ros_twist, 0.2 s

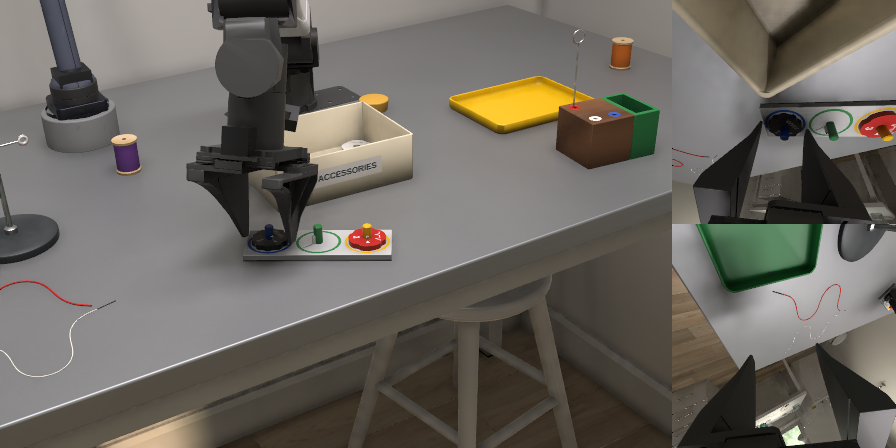R 339 -344 115, 40 40 -83, -19 92 35, 75. L 424 84 24, 23 -24 -94, 75 66 2, 52. Camera 1210 -256 486, -78 42 -47, 49 87 -4

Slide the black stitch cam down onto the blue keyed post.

right_twist: {linear: {x: 0.000, y: 0.000, z: 0.000}, angular: {x: 0.00, y: 0.00, z: 0.00}}
right_gripper: {position: 0.075}
left_twist: {linear: {x: -0.002, y: 0.001, z: 0.074}, angular: {x: 0.03, y: 0.05, z: 0.00}}
left_gripper: {position: 0.052}
